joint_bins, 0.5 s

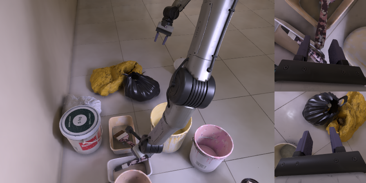R joints -48 38 -18 115 -147 24 -60, 117 -236 330, 39 45 -80, 92 -28 28, 42. L joints 18 35 -94 43 8 14 -145, 276 348 113, 27 -37 -89, -81 -59 0, 46. Torso joints 32. Base. Camera 304 792 953, -3 -70 -71, -100 5 0

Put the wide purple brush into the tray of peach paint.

128 128 128 128 128 128 128 115 129 155 132 176 125 107 127 124 128 128 128 128
